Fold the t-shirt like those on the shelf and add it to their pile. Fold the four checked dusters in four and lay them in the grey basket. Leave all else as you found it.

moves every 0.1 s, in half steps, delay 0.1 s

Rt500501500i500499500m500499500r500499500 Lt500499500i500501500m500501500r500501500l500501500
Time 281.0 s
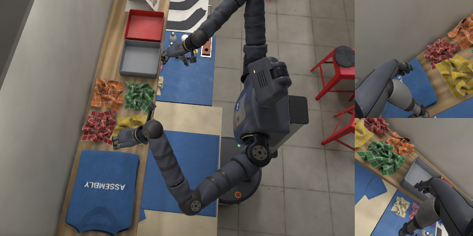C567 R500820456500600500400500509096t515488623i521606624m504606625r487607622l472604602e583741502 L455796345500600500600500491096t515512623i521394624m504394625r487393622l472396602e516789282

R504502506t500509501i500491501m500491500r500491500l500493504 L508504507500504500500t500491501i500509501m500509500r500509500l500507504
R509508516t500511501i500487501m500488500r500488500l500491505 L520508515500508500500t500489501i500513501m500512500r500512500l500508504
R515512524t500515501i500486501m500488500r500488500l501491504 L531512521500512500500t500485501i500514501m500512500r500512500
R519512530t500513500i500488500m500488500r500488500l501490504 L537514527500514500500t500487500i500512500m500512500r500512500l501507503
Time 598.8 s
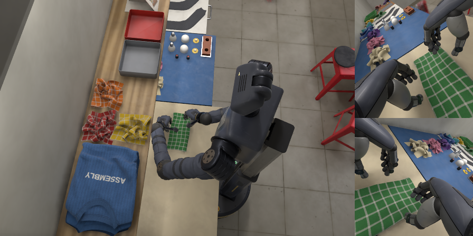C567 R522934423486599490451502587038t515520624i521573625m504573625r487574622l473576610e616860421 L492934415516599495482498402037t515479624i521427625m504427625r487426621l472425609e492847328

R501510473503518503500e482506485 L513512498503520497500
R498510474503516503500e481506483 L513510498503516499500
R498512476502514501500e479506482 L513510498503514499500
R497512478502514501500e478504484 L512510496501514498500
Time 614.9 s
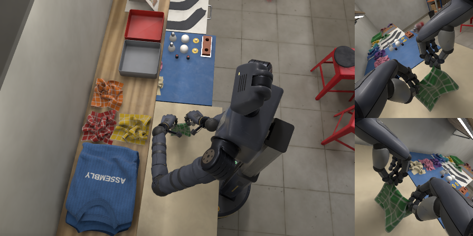C567 R521911413478598502445486582000t517545622i521558625m504555624r488553621l472555609e619859426 L500911409520597509476514404001t517457622i522442625m504442625r487446622l472445609e487843308

hold
hold
hold
hold
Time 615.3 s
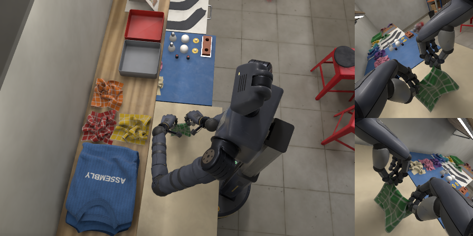C567 R521911413478598502445486582000t517545622i521558625m504555624r488553621l472555609e619859426 L500911409520597509476514404001t517457622i522442625m504442625r487446622l472445609e487843308

hold
hold
hold
hold
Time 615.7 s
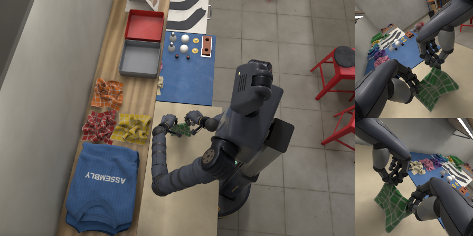C567 R521911413478598502445486582000t517545622i521558625m504555624r488553621l472555609e619859426 L500911409520597509476514404001t517457622i522442625m504442625r487446622l472445609e487843308

hold
hold
hold
hold
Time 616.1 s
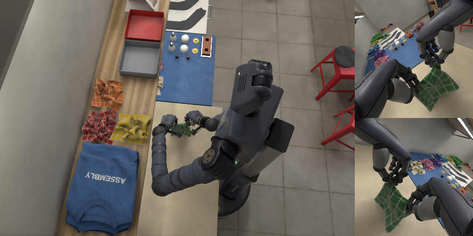C567 R521911413478598502445486582000t517545622i521558625m504555624r488553621l472555609e619859426 L500911409520597509476514404001t517457622i522442625m504442625r487446622l472445609e487843308

hold
R503492510498494499500 L502494507499494502500
R503486522498488499500 L504486512499486502500
R504482531498484499500 L507482517498482499500
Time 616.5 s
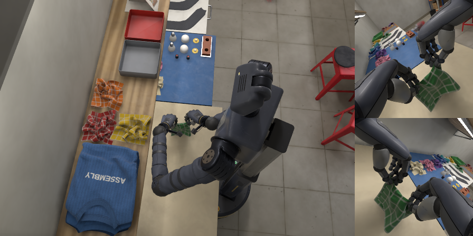C567 R521910414478598501442487580000t517545622i521558625m504555624r488553621l472555609e619859427 L500910410519598509479514403001t517457622i522442625m504442625r487446622l472445609e487843308

R505480535498480499500 L507480517498480499500
R504478537498478499500 L510476520498478499500
R504474539500476500500 L509474522498478499500
R503472541501476498500 L509472524497476501500
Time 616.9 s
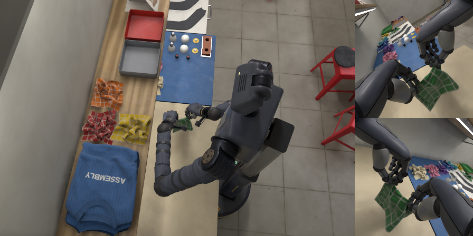C567 R522905422479598496430488571000t517545622i521558625m504555624r488553621l472555609e623855439 L502905414518598511494512401000t517457622i522442625m504442625r487446622l472445609e489844307

R502472543499476497500 L511472523497474501500
R500470542498476499500e501458585 L511470525498476499500
R500468544498476499500 L508468526498476499500
R498464544499474497500 L507466528497476501500
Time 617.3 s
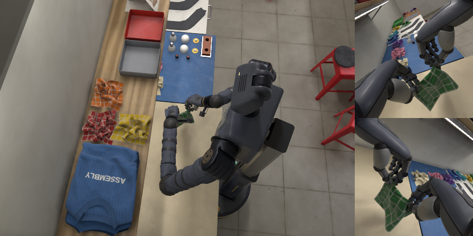C567 R523899431481598492418489556000t517545622i521558625m504555624r488553621l472555609e624848456 L504899420516598513513510401000t516457622i522442625m504441625r487446622l472445609e495849309

R495462545499474497500 L507464528497474501500
R490458547499474497500 L504458531498474499500
R487456551499474497500 L504454533498474499500
R484452552499472497500 L500452536498472499500
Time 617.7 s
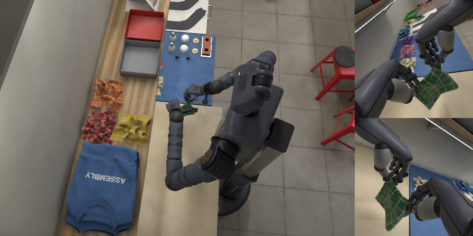C567 R521890441485598488408491539000t517545622i521558625m505555624r488553621l472555609e622835474 L505890426514598514532509406000t516457622i522442625m504441625r487446622l472445609e501854316

R484450554499472497500 L500450538498472499500
R482448553499472497500 L500448538496472499500
R481446550497472497500 L498444537496474499500e510498563
R481444549499474497500 L498444535498476499500e507494561
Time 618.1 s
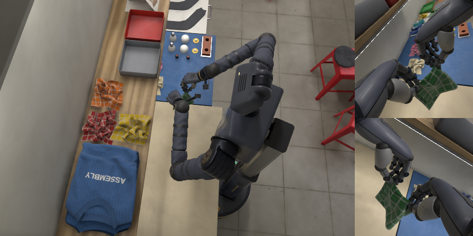C567 R518879452490598484402493519000t517545622i521558625m505555623r488553621l472555609e618818489 L505879435512598515552507415000t516457622i522442625m504441625r487446622l472445609e507856327

R482442547499478497500t500512495 L497444535498476499500e508490562
R482442540499480497500 L497442533498478499500e499484559
R483442538500480500500i499488496 L499440529500482500500e476470553
R486440533500482500500l501499500 L499440527500484500500e456460548
